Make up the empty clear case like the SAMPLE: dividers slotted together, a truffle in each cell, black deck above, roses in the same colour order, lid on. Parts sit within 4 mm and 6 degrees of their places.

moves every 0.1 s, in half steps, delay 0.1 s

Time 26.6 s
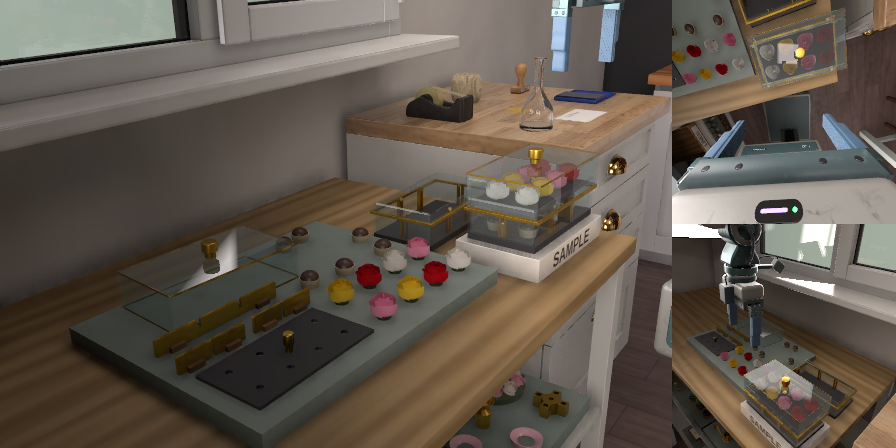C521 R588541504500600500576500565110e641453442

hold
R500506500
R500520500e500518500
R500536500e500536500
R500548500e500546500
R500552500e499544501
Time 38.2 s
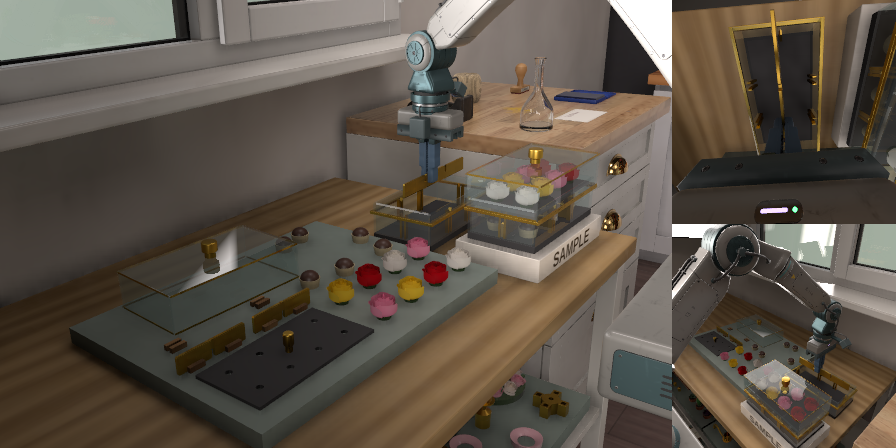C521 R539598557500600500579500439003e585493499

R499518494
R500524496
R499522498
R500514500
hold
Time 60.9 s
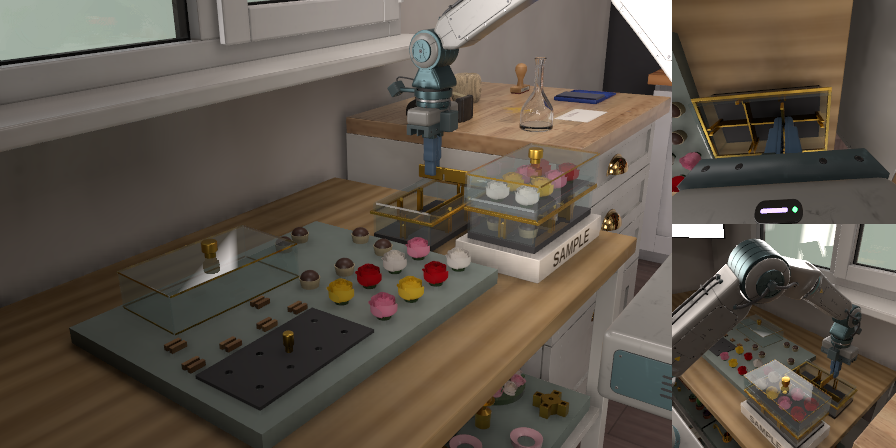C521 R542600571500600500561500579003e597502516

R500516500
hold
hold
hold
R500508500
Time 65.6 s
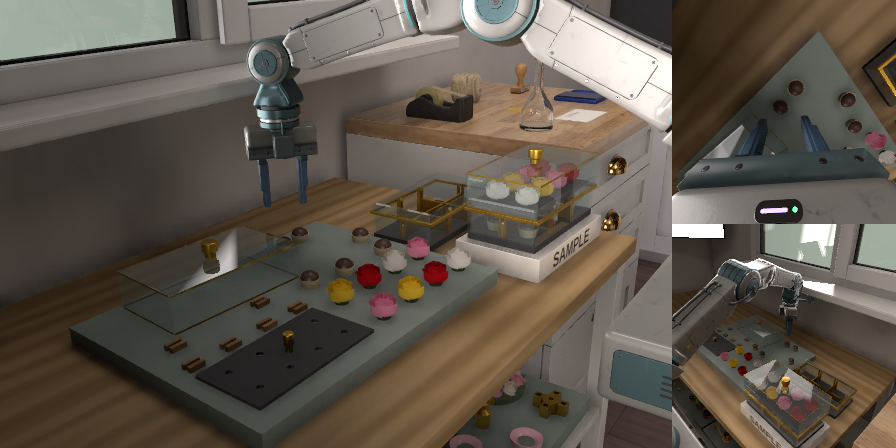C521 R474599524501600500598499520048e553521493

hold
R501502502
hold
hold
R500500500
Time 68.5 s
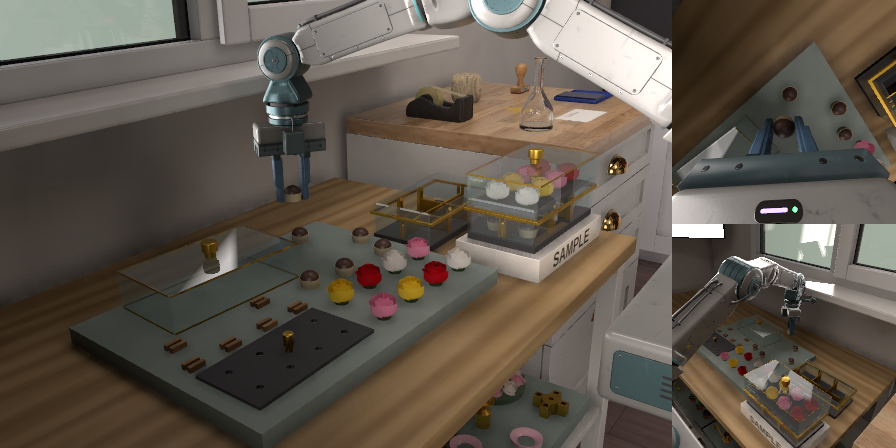C521 R480592528500600500596500529030e559515495

R589464565500476500500
R590480567499476498500
R591492569499476498500
R594498569500474500500
R596498570500474500500
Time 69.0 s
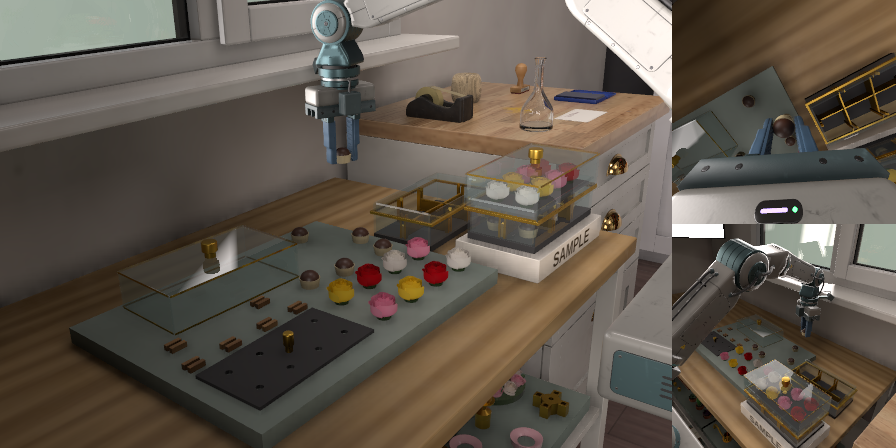C521 R504583547500600500586500551030e578502503

R594502569500476500500
R591506569500476500500e557488533
R594510569500476500500e557494533
R594518569500478500500e552500532
R590528567502480499500e548506532
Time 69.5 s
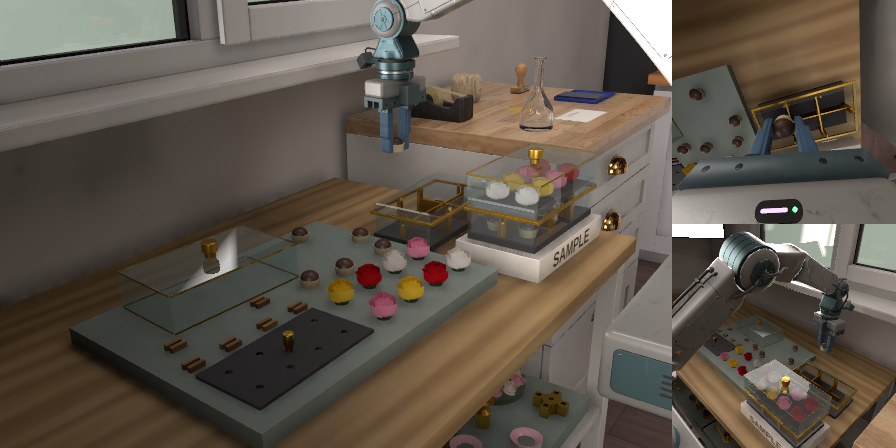C521 R529585565500600500573501569030e593499511

R581544561502482499500e540514534
R572558552500482500500e531520535
R547562535500486500500e518522529
R522550517500492500500
R507528503
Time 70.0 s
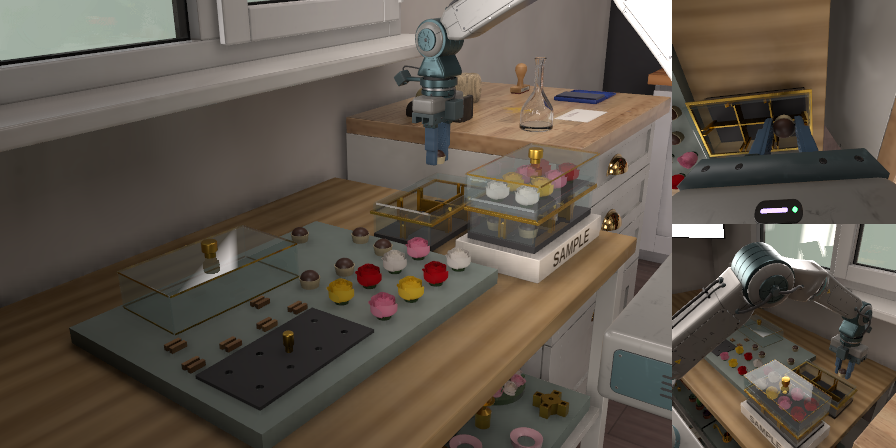C521 R546597578500600500562500578030e600503518

hold
hold
R499500498
hold
hold
hold
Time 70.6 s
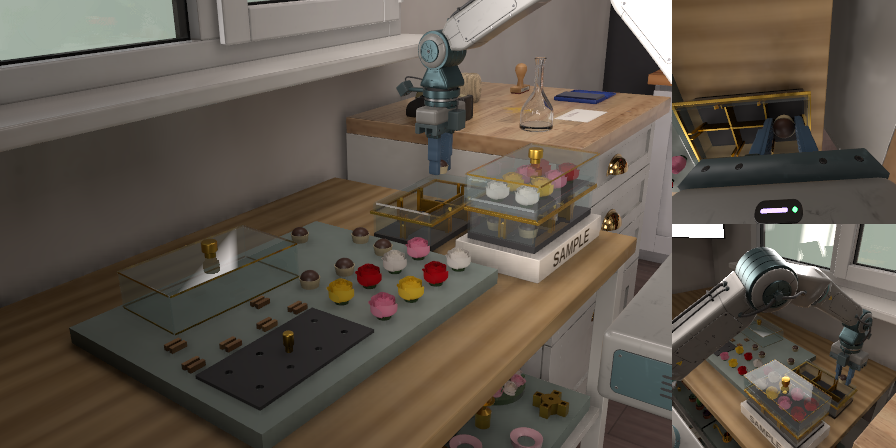C521 R547600578500600500561500579030e600504520

R500512500
R500528500
R499550498
R499564498
R500566500
R501558502
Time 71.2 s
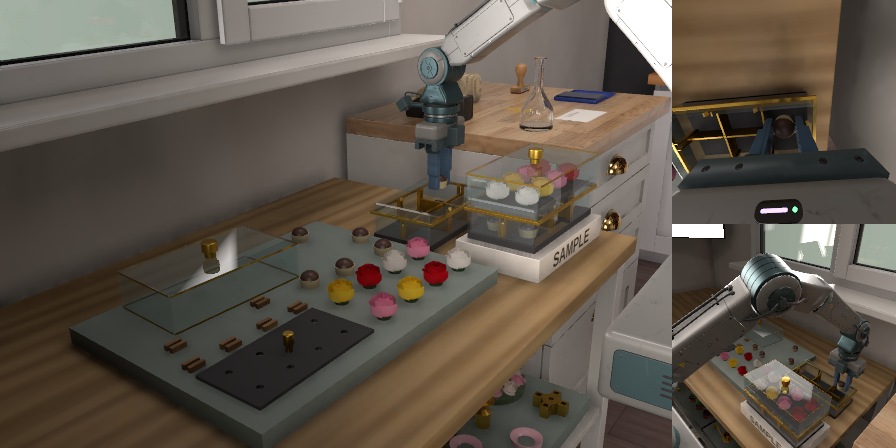C521 R547610578500600499561500579030e598508522

R500538500
R500522500
hold
R502502499500500500510
R502500499500500500507
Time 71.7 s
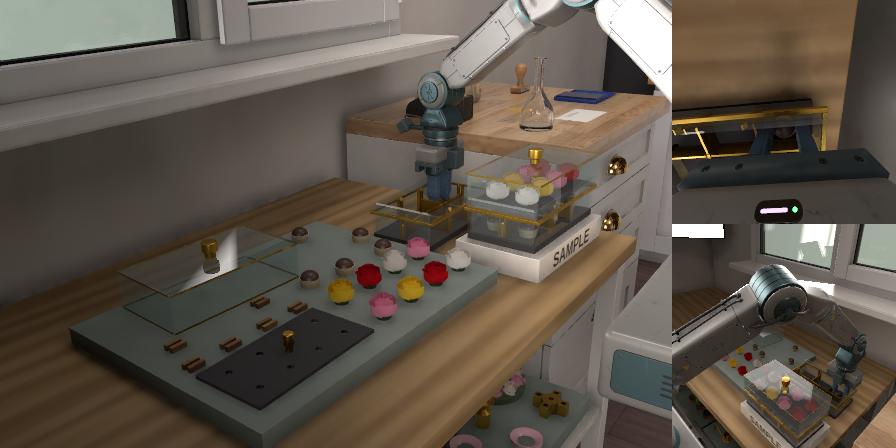C521 R547619578500600500561500579030e596512525

hold
R500500500
R500498500
R500482500
R500460500
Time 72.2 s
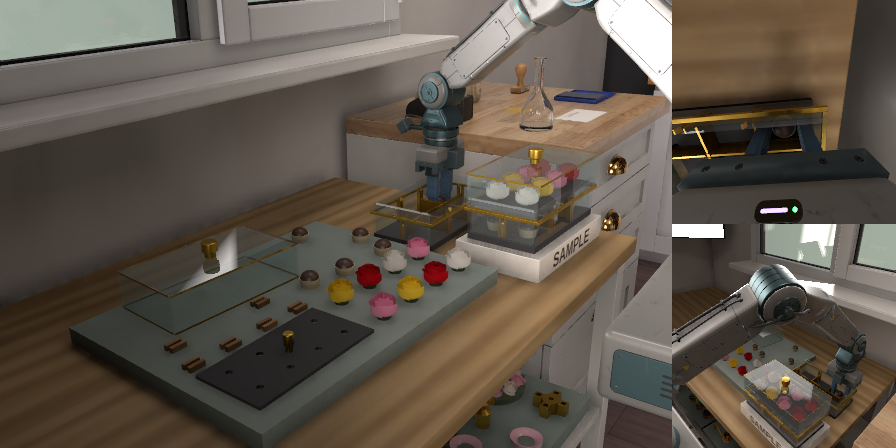C521 R547618578500600500561500579037e597512524

R498432501
R496416498
R476424484
R452446468501500502511
R427468453
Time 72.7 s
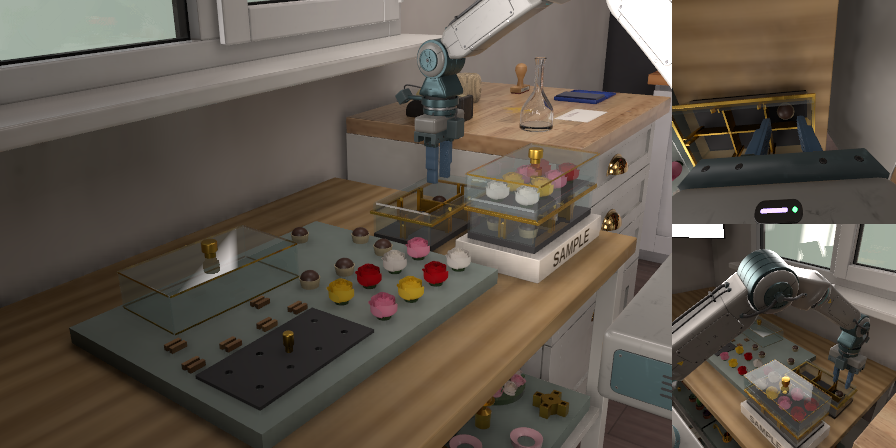C521 R545602577500600500561500579037e598505519

R415482444e461498479
R408490441501500502500e458504481
R408496441
R407498440502500503500
R406500438502500503500
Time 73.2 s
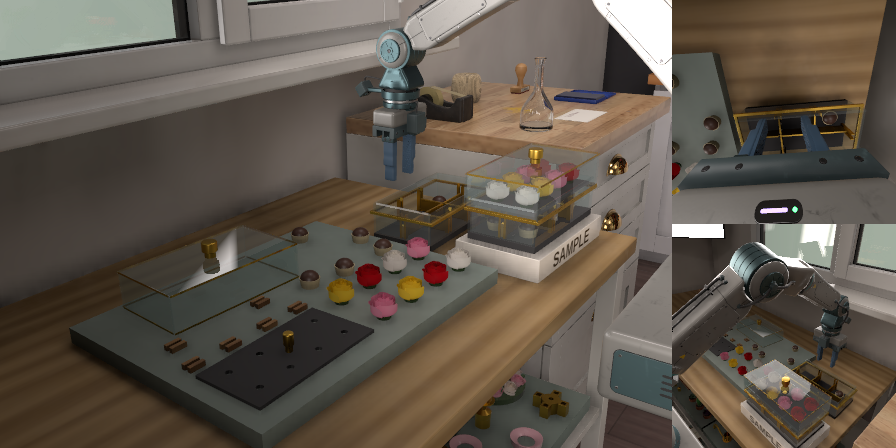C521 R524597563498600501561500579048e588504513

R409502438502500503500
R409502438
R410502440502500503500
R408506441
R410510440502500503500
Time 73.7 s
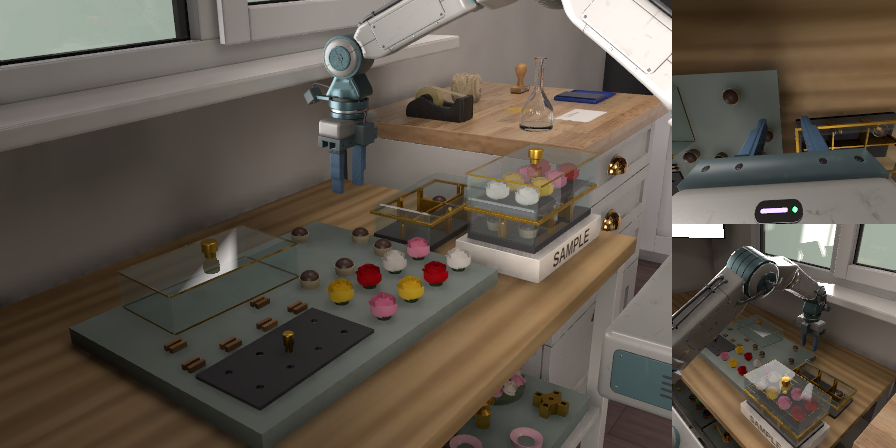C521 R497598545496600503561500579048e570510505

R415514444
R435516458
R458520474501500502500
R483514487
R496504498
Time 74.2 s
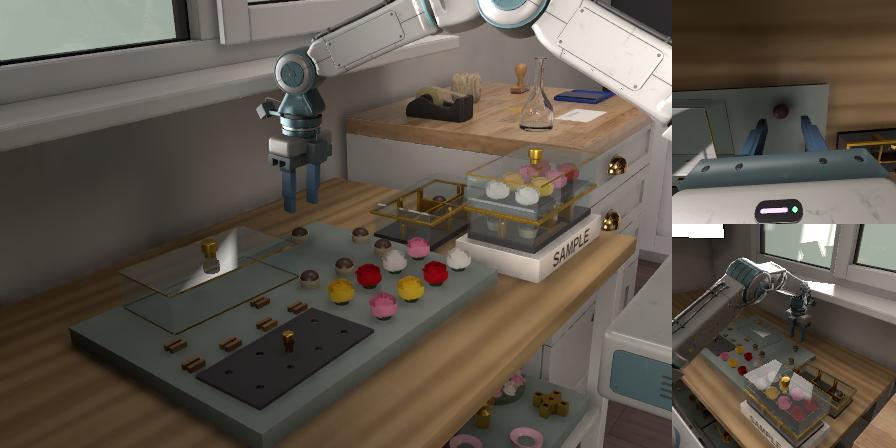C521 R480602534495600504561500579048e560518500

hold
R501500502
R499500498
hold
hold
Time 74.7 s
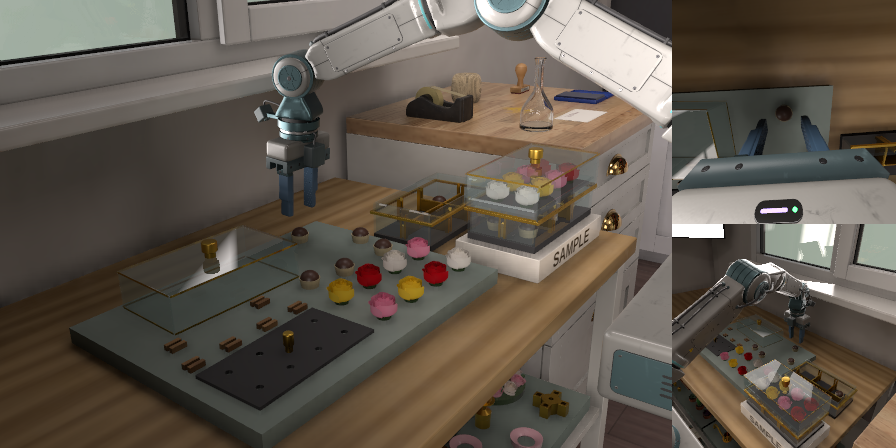C521 R480602534494600504561500579048e560518500

hold
R500514500
R500532500
R500552500e494524513
R500560500
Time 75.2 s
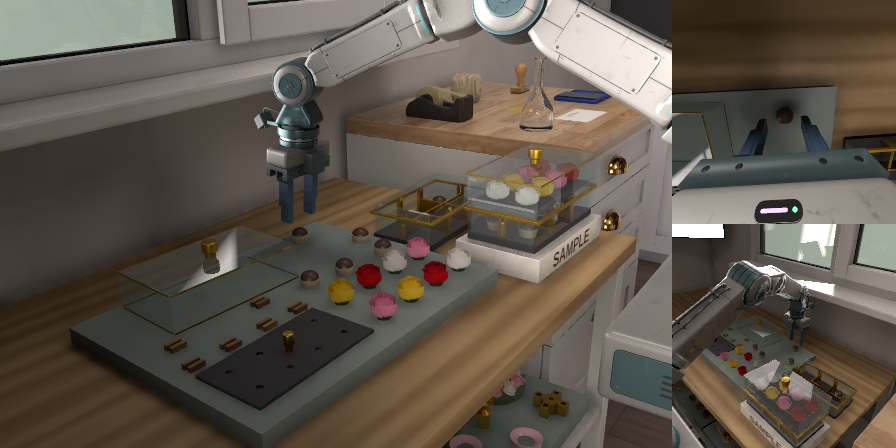C521 R480608534494600504561500579048e559520502

R500550500
R500528500
R502512499
hold
R500500500
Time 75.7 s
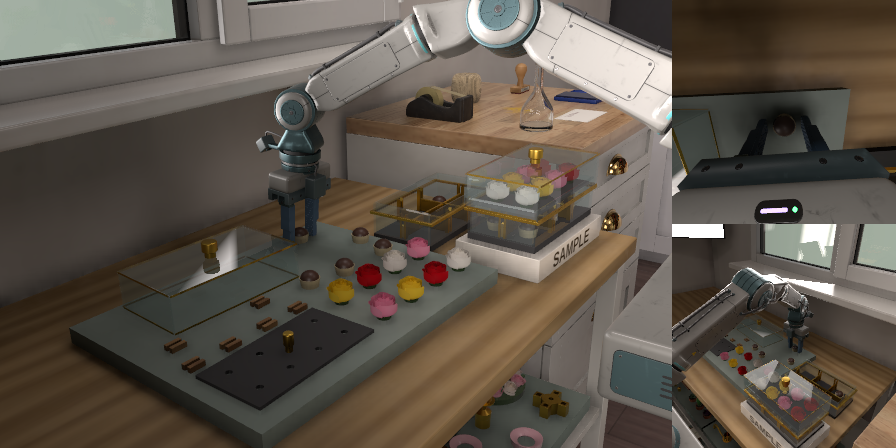C521 R480616534494600504561500579048e558524503

hold
R500498500500500500479
hold
R500500500
hold
R500490500
R500474500500500500495
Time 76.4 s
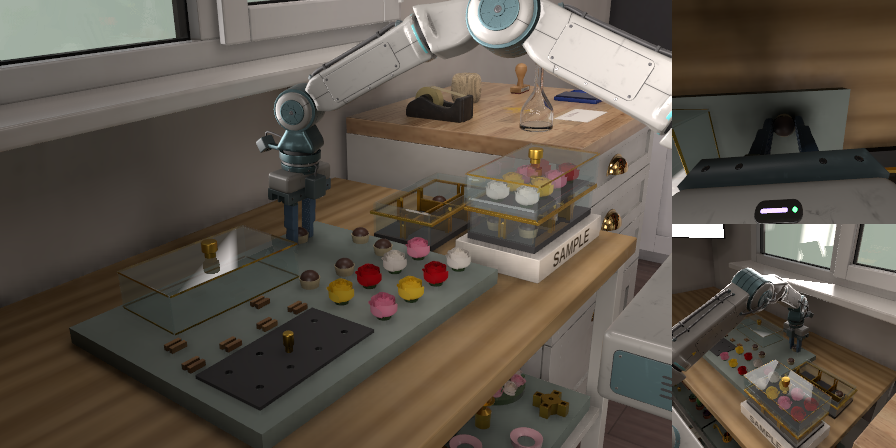C521 R480615534494600504561500579030e558523503

R515450505
R539430514
R568430524
R591448534
R603472538
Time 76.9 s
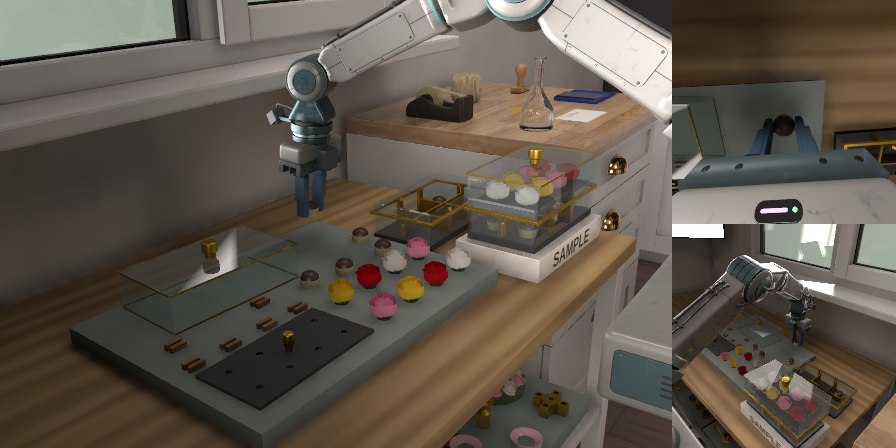C521 R490601537494600504561500579030e570509503

R610488538
R609496537
R609500537
R594504532
R571508525
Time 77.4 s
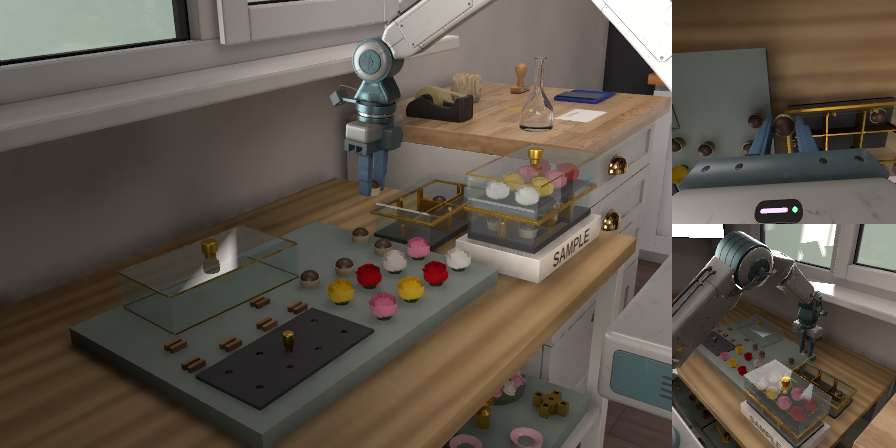C521 R518599547494600504561500579030e587497506

R540508516
R516502507
hold
R500500500
hold
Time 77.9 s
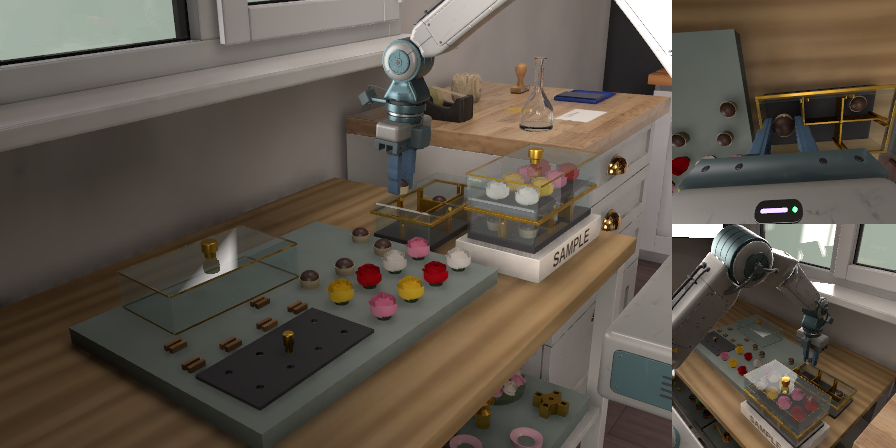C521 R525600550494600504561500579030e590496506

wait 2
R503512501
R503528501
R501548502e494520520
R501560502
R501564502
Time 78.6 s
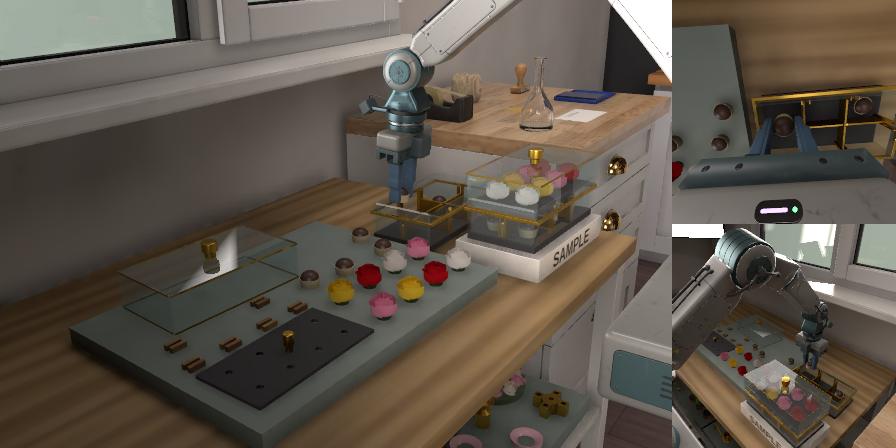C521 R526606550495600504561500579030e589498508

R499556498
R499538498
R499520498
R500506500
R500502500500498500510
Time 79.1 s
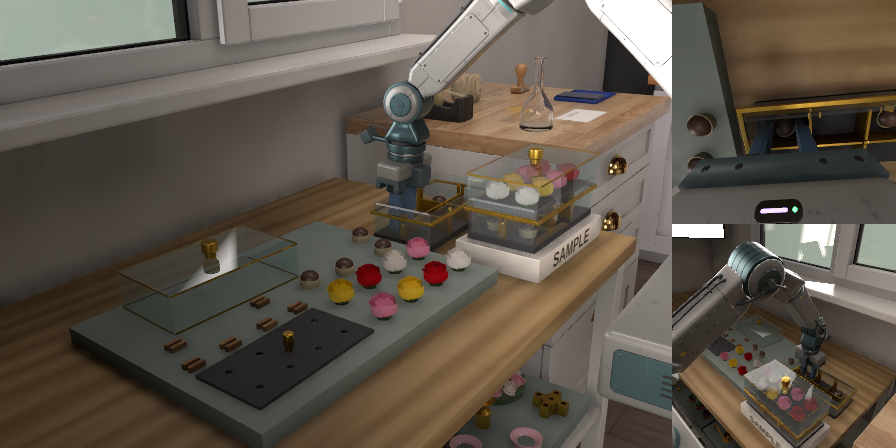C521 R526618550495600504561500579030e586504512

R500500500500498500507
hold
hold
R500498500
R500482500
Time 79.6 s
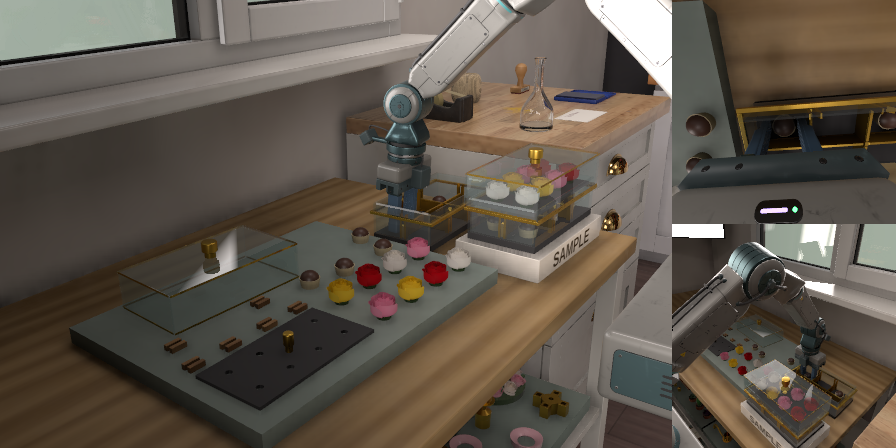C521 R526618550495600504561500580037e586504512

R500460500
R500430500
R498410497500502500511
R486406478
R473416456499500498500
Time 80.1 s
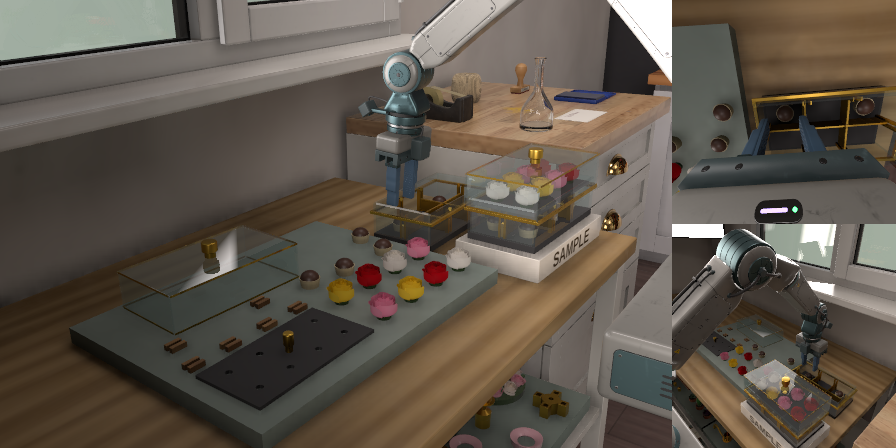C521 R525600548494600504561500579048e590496506

R457440433
R447460420499500498500
R444478412498500497500
R442488409
R442496409496500498500e468504475
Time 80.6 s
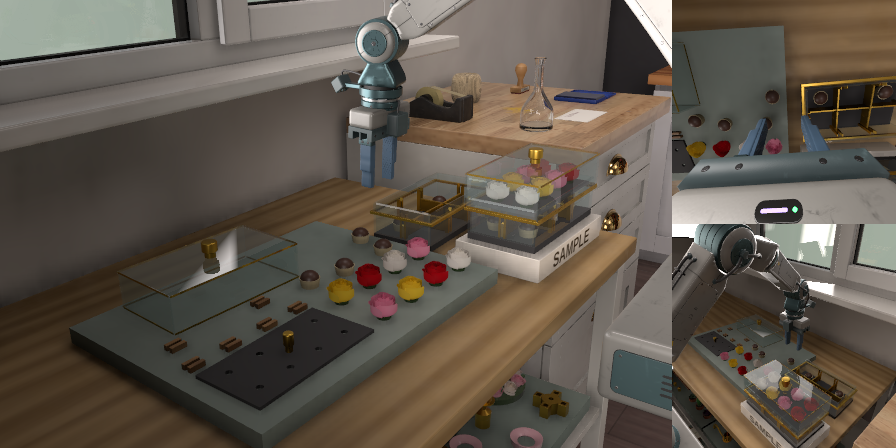C521 R513590530496600503561500579048e586491497

R444500408e466508479
R445504409498500497500
R442506409
R442510409498500497500
R443516410
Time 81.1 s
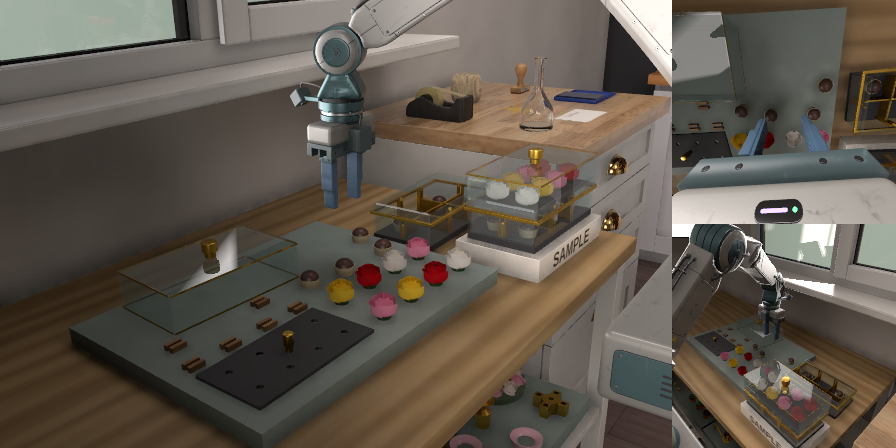C521 R496591504499600502561499579048e574494488

R448532415497500499500
R453544423497500499500
R470546450
R485540476
R496522493
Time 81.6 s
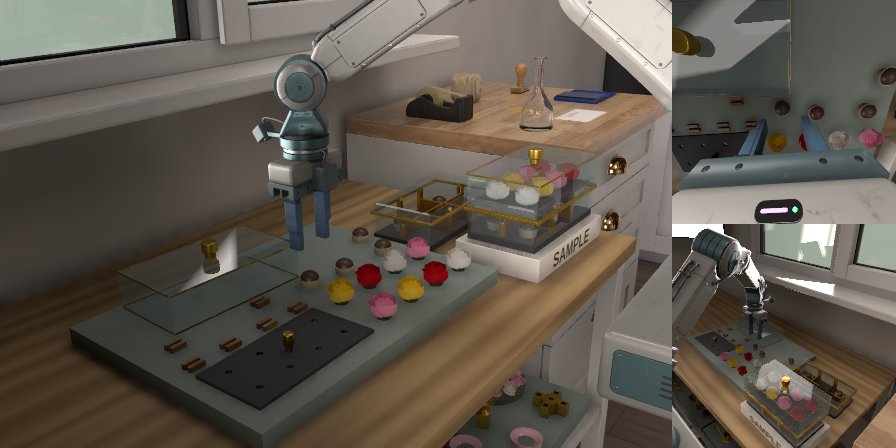C521 R486601488500600500561500579048e563501483

R500508500
hold
R501500502
hold
hold
hold
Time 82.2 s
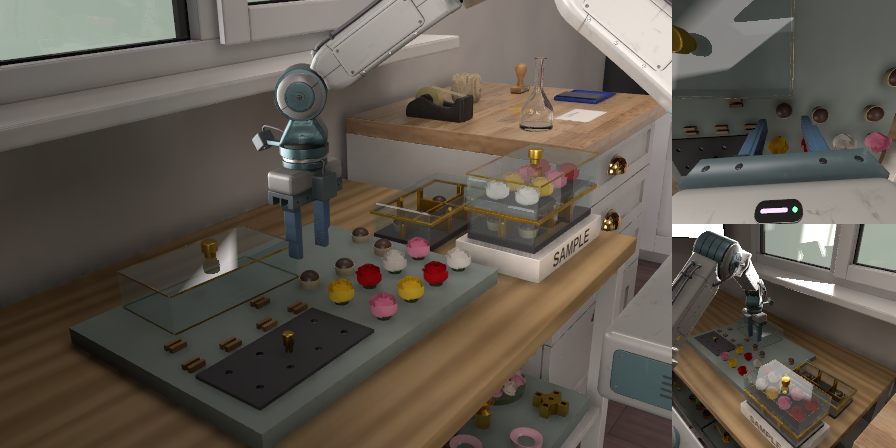C521 R486602488500600500561500579048e563502483

R500514500
R498532501
R498552501
R500562500
R500550500
R500530500
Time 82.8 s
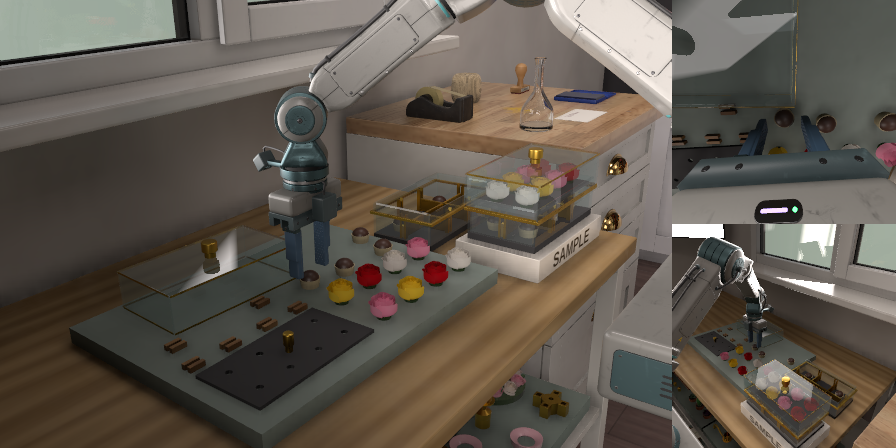C521 R486613488500600500561500579048e558507484

R500512500
hold
hold
R500498500500500500479
hold
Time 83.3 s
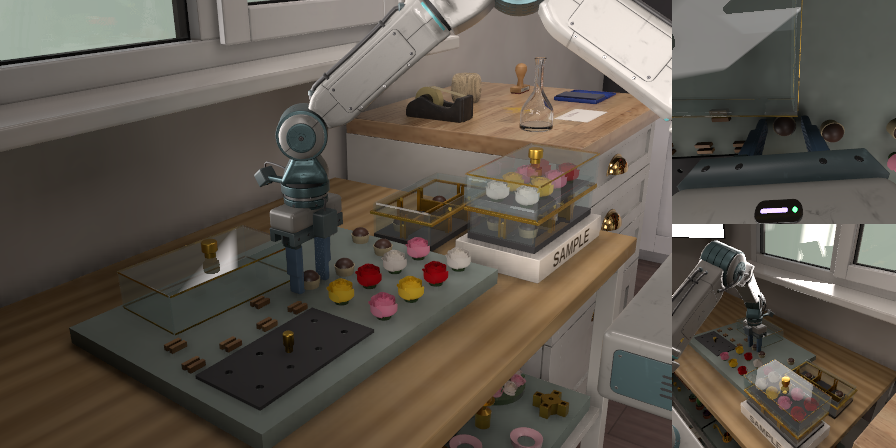C521 R486616488500600500561500579048e558508484

hold
hold
R501498502
R501484502500500500495e507496508
R503466505
R514444522
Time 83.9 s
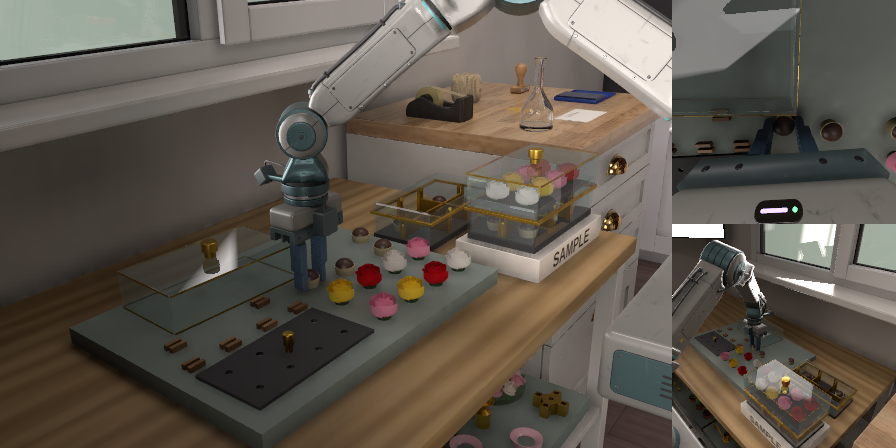C521 R486615488500600500561500579030e558507485

R528432542
R544438565
R553456580
R560474590
R561486592
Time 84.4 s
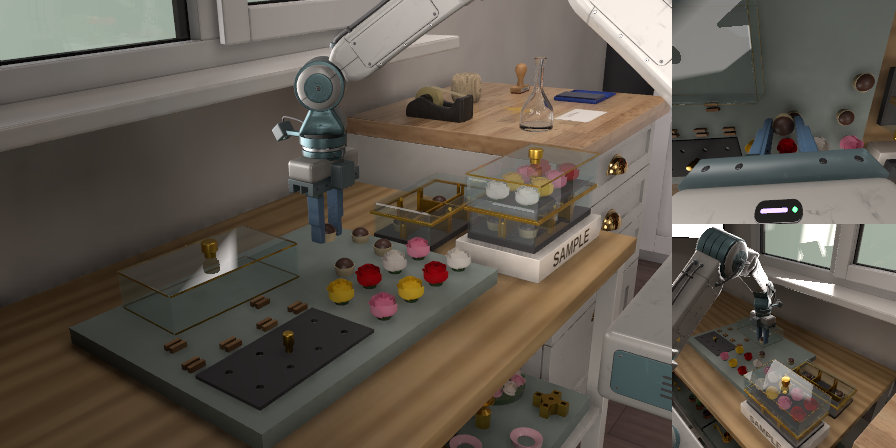C521 R494600500500600500561500579030e569499489

R561494592
R561498592
R561498592
R561500592
R561502592e538504540
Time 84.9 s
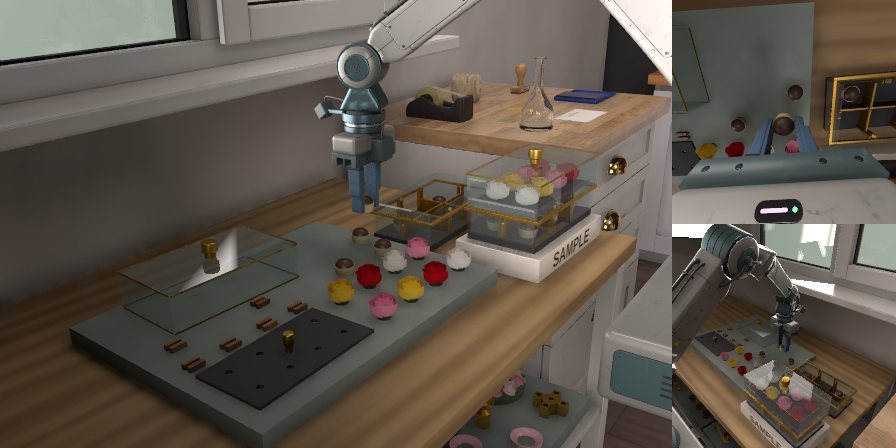C521 R510598525500600500561500579030e580496498

R562502594
R562502594
R561502592
R561504592
R557504590
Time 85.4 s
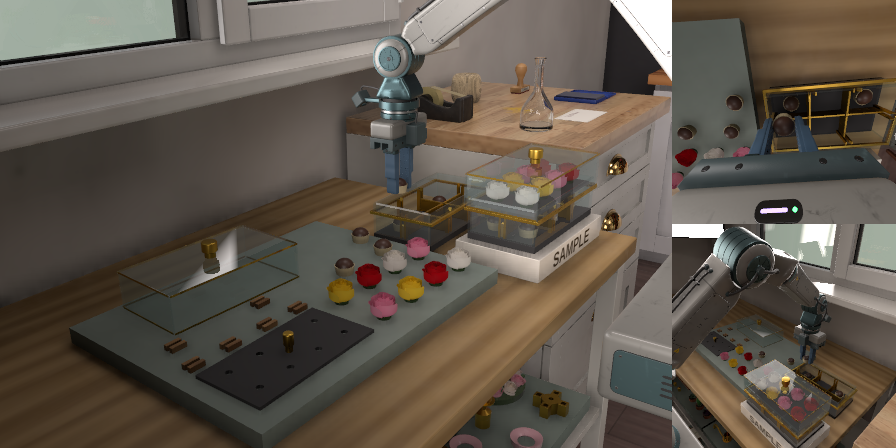C521 R528599551500600499561500579030e591498509

R544508569
R530508545
R515506521
hold
hold
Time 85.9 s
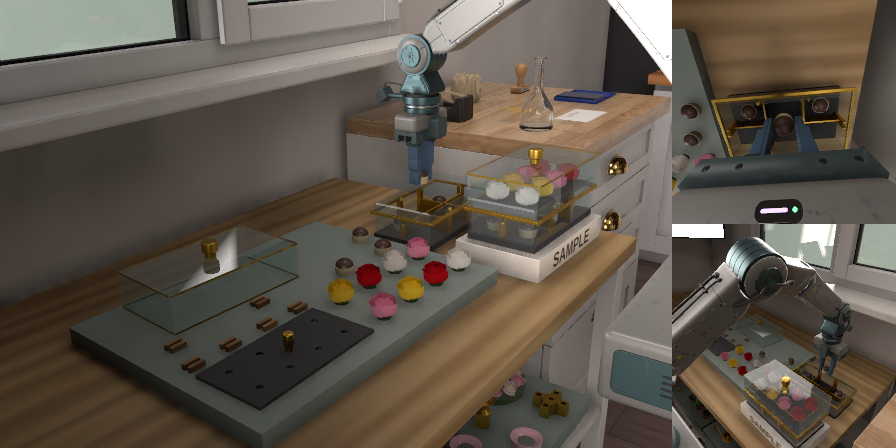C521 R537601564500600500561500579030e594501514

hold
hold
hold
R501512497
R500526496
R500548496
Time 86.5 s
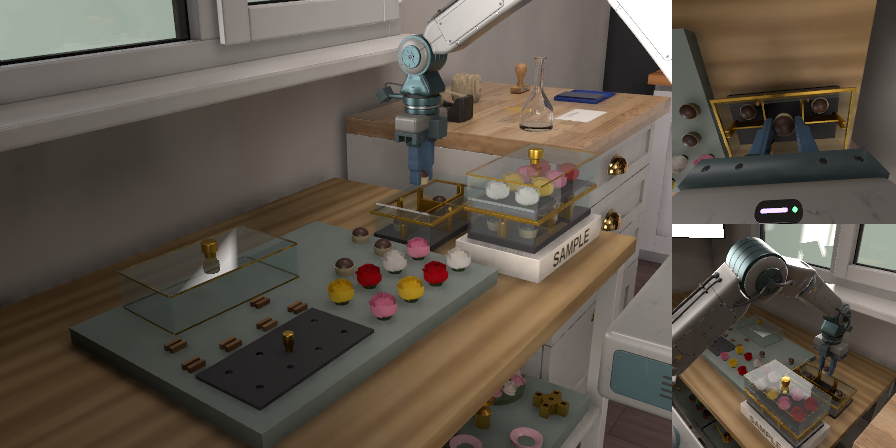C521 R537602564500600500561500579030e594502514

R499562498
R500566500
R501556502
R500538500e498518515
R500520500
